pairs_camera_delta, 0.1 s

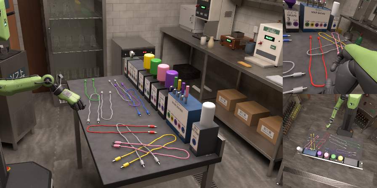R -337 82 1492, 20 75 63, 89 14 -44, 10, tips 17 29 107, 17 65 108, 6 44 74, -10 40 66. Base. Camera 845, 4 -90 -42

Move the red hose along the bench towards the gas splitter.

position x=+23 y=+22 z=+5 rotation rx=-5.1 ry=-4.3 rz=+2.8 grip=+1 thumb thumb_x=+0 thumb_y=-3 thumb_z=-1 index index_x=+1 index_y=-4 index_z=-1 middle middle_x=+0 middle_y=+0 middle_z=+0 ring ring_x=+0 ring_y=+0 ring_z=-1 | base forward=+0 left=+0 turn_left=+0.0
